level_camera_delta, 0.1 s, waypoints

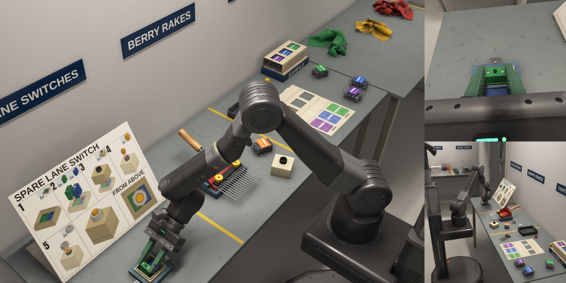R -188 1136 764, -53 58 -62, -77 0 64, 33. Base. Camera 1183, 0 66 75, 100 0 0

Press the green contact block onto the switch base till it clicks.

R500500500499500501514 B501500500
